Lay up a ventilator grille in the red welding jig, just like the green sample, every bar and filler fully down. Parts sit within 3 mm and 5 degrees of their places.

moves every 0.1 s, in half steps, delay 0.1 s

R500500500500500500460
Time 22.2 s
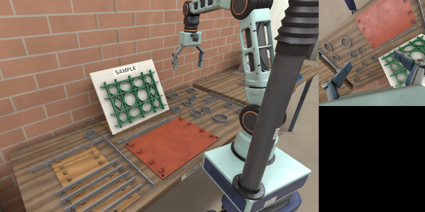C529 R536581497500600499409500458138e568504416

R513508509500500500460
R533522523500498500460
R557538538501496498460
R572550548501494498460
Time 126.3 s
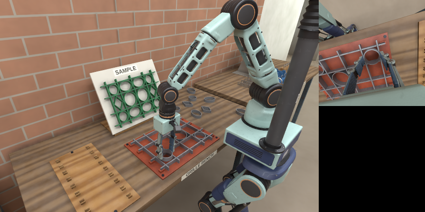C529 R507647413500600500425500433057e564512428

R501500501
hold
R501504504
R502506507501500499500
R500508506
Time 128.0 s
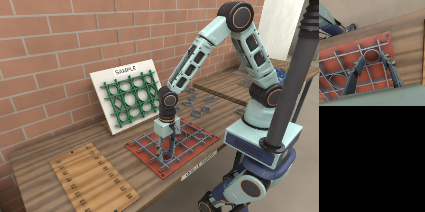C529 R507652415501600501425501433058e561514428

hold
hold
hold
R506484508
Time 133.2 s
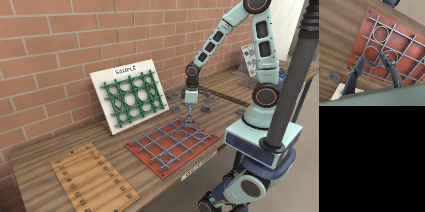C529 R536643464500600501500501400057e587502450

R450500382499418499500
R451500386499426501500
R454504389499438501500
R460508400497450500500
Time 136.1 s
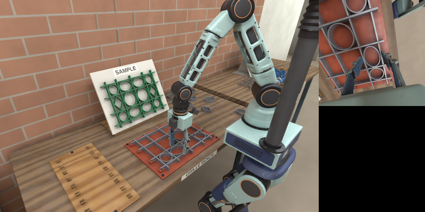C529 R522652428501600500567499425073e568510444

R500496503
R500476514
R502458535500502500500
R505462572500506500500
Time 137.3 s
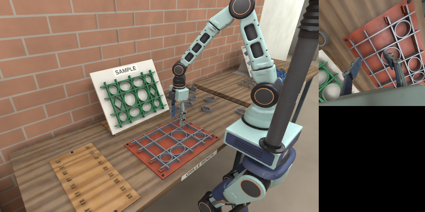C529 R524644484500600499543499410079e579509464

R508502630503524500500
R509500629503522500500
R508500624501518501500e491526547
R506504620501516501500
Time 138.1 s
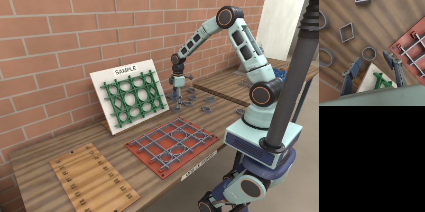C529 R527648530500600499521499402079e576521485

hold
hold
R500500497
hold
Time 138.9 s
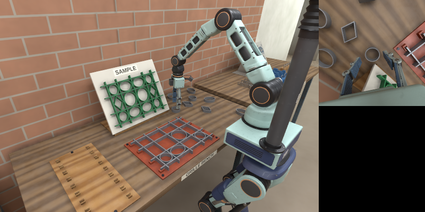C529 R527651531500600500521500402079e575521486

R499528499
R501514499
R500504500500500500469
hold
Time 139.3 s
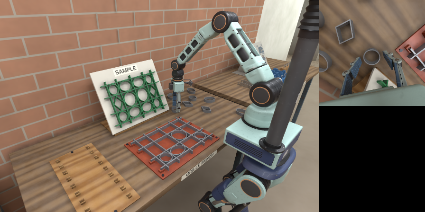C529 R527656531500600500520500402079e573524488

hold
hold
hold
hold
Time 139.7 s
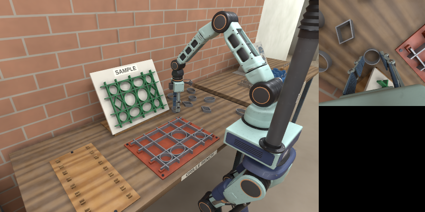C529 R527656531500600500520500402057e573524488

R500496500
R499470499
R496444490
R485440455
R473452416
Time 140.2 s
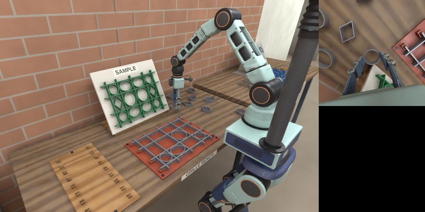C529 R525647527500600500520500402057e575519483

R464472387
R463490378
R458500376
R456500379
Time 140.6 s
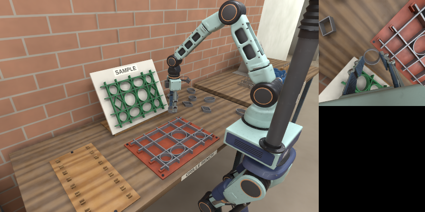C529 R517643502500600501520501402057e573513470

R451500381
R446500381
R439502385
R433500391
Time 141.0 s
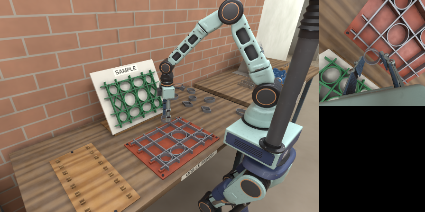C529 R506644476501600501520501402057e567513460

R427498394
R422500397
R423504404
R431508413
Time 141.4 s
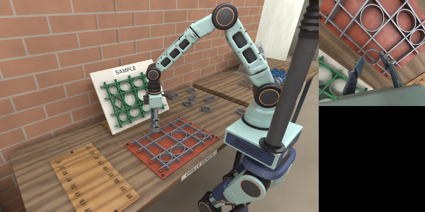C529 R489644453501600501520501402057e557518451

R449514437
R467520460497500503500
R484514482
hold
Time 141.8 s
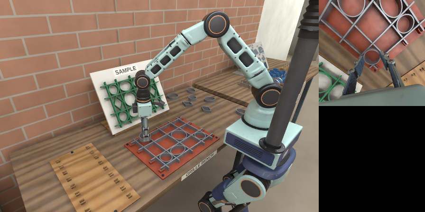C529 R481647443500600500520500402057e551523448

R500500500
hold
hold
R500504500501500499500
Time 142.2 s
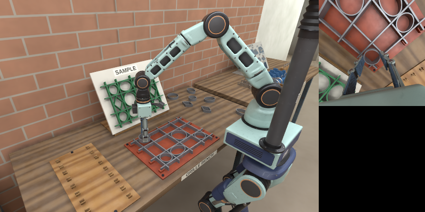C529 R481647443500600500520500402057e551523448

R500508500
R500510500
R501508501
R501508501
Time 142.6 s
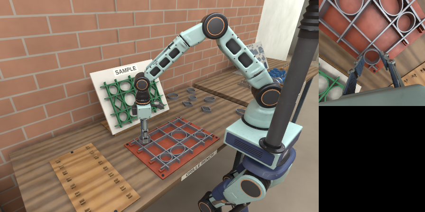C529 R481649443501600500520500402057e550524448

R500508500
R500510500
R500510500
R500510500
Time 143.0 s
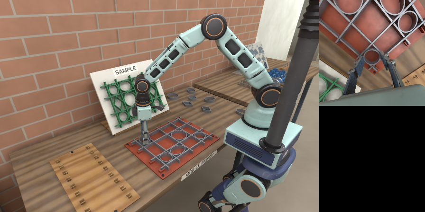C529 R481651443501600500520500402057e549525448

R500508500
hold
hold
R500500500500498500517
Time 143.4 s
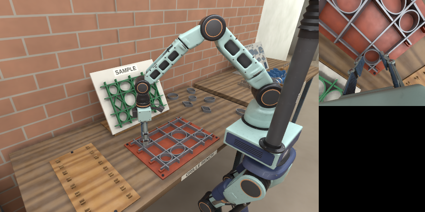C529 R481652443501600500520500402057e548526448

hold
hold
hold
R503498503500502500506
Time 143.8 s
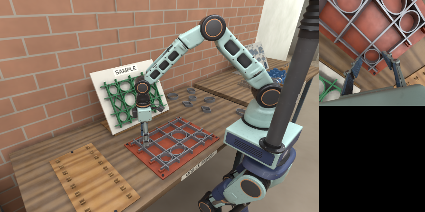C529 R481652443501600500521500402074e548526448

R507478513
R517460528500502500500
R536464557500506500500
R552478584500512500500
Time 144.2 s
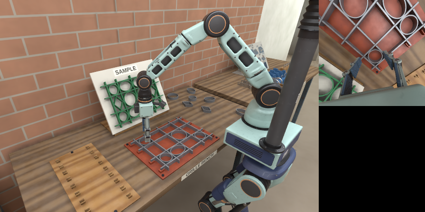C529 R486646450500600500518500402080e554521451

R561490598500518500500
R564496604500522500500
R564500604501522499500
R565500605501524499500
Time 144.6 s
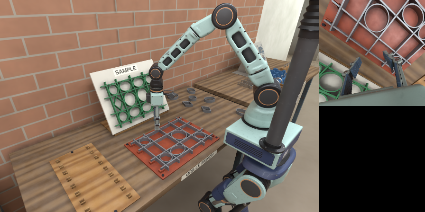C529 R499645472500600500503500400080e563516458

R565500605500528500500
R567500604500528500500
R565500605501528499500
R564500604501528499500
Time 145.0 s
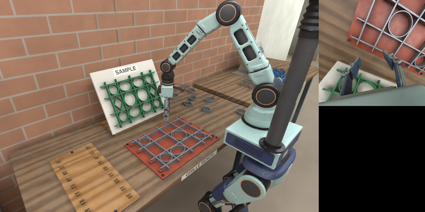C529 R514645495500600500482500402080e570514466

R565500605500530500500
R567500604500530500500
R568500605501528499500
R564500604501526499500
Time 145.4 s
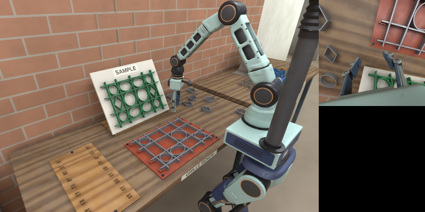C529 R528645517500600500461500408080e575514475

R565500605500524500500
R565500605501522501500
R563504599503518500500
R555508587501514499500
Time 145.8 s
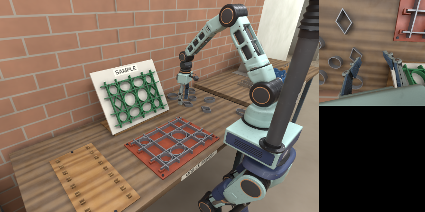C529 R542645540500600500446500416080e580518485

R541516564501510499500
R528522543501506499500
R513516521
R503506506
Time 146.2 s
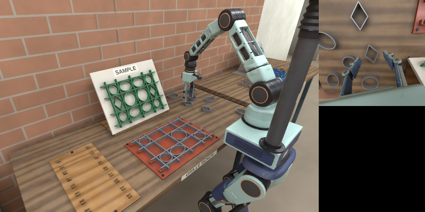C529 R548649550501600500442500418080e581522491

R500500500501500501500
hold
hold
R499514499
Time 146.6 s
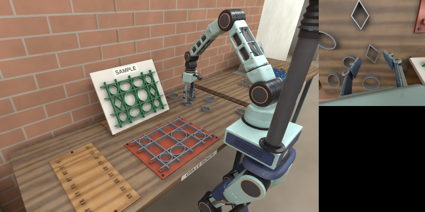C529 R548649550500600500442500418080e581522491

R497530497
R497534497
R500528497
R500516500
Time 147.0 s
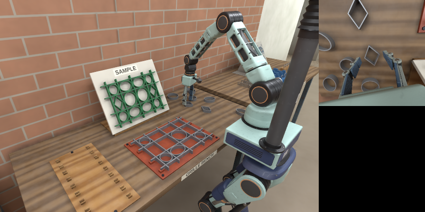C529 R548655550500600500442500418080e579525493

R500506500500500500469
hold
hold
hold
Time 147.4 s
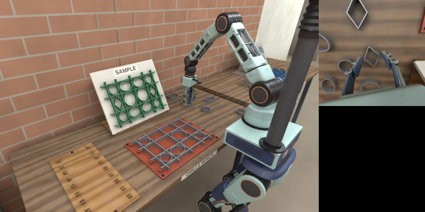C529 R548656550500600500442500418062e579525494

hold
hold
R500496500
R500474497e500486486
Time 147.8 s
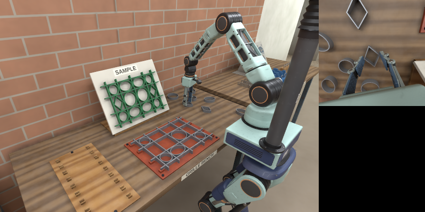C529 R548656550500600500442500418057e579525494

R497448492e504474470
R482442461500502500500e505462455
R469450428
R456470405500504500500
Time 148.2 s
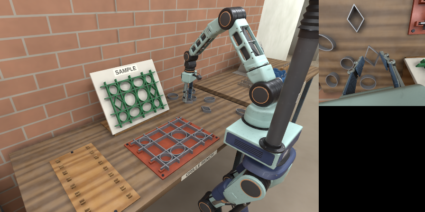C529 R546646544500600501441500419057e580520488

R451488392499504499500
R450498388499506499500
R450500391499506501500
R450500388499506501500
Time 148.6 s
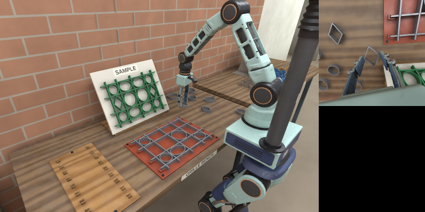C529 R534643518500600501438501422057e577512471

R449500386497506500500
R449500386497508500500
R449500386499508501500
R449500389499506501500
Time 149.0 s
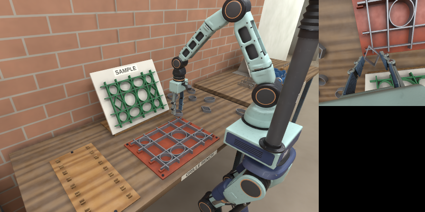C529 R523643494500600501434501425057e574509460

R450500388499506499500
R450500388499508499500
R450500388499508501500
R450500388499506501500
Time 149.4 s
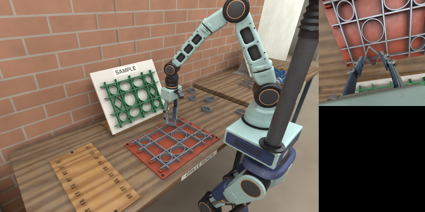C529 R512643469500600501430501429057e569509450

R451500389499506501500
R450500388499506501500
R450500391499506501500
R453504396
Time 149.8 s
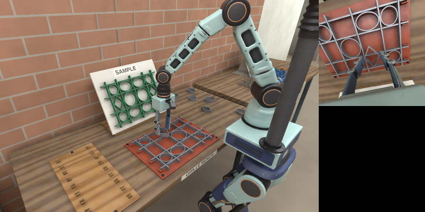C529 R501644445500600501426501432057e564512440

R460508409499504501500
R471516433
R481522456
R491514480
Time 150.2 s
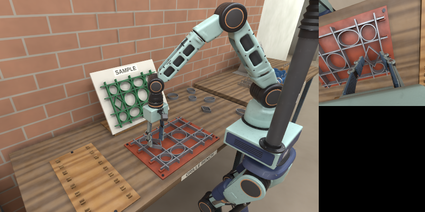C529 R495646430500600501425501434057e559515434

R497504494
hold
hold
hold
R500502503500500497500
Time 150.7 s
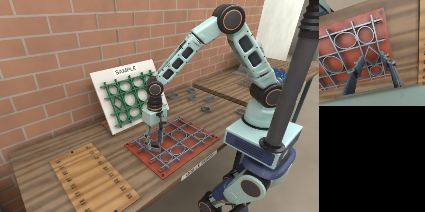C529 R494648429500600500425500434057e558516433

R499506504
R499508504
R501508501501500499500
R500508500
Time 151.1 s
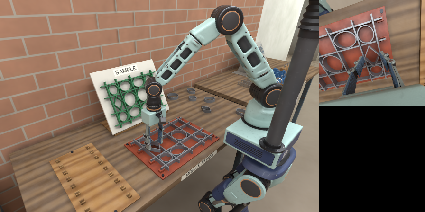C529 R494649429501600500425501434057e556518433

R500510500
R500508500
R500508500
R500508500
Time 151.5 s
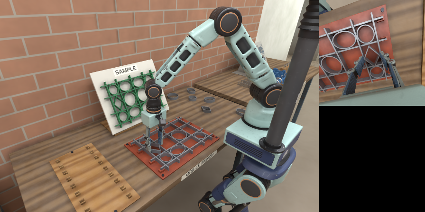C529 R494651429502600501425502434057e555518433

R500508500
R500506500
hold
hold
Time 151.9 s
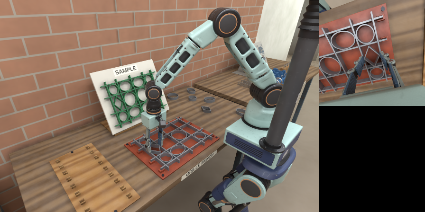C529 R494652429501600501425502434057e554519433

R500500500500500500516
hold
hold
hold
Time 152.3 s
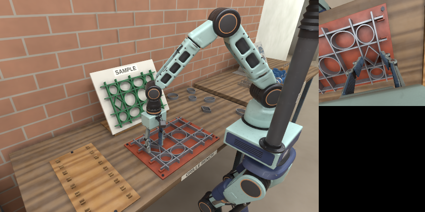C529 R494652429501600501425501434073e554519433

R503496503500500500506
R510478513
R523460528
R545462557
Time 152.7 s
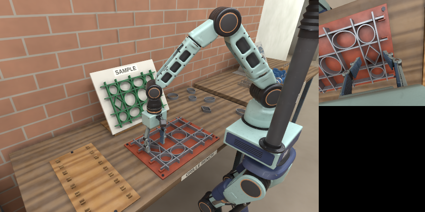C529 R496649431501600501425501433079e558516435

R565478582
R577492596
R581498598
R581500600
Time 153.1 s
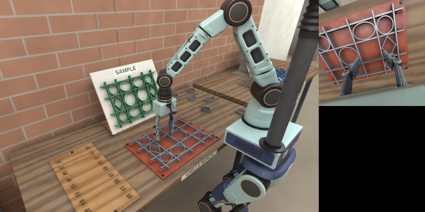C529 R508645446501600500425501433079e566510441

R581500600501502499500
R581500600
R579500599
R581500600
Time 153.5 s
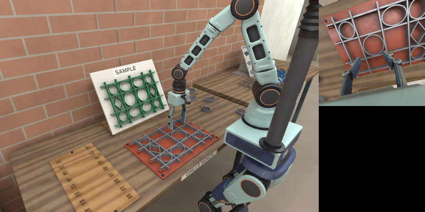C529 R525645468501600500425501434079e576506449

R582500599500502500500
R582500599
R579500599
R579502599
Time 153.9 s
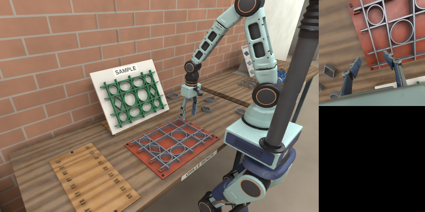C529 R545645492500600499424499435079e586504459

R579502599501502499500
R579500599
R578500598
R577504593
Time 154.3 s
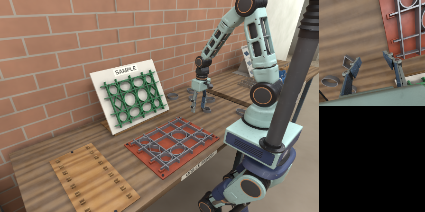C529 R560645511500600499424499435079e589505466

R571508585
R553516566
R536522543
R516516521e492510517
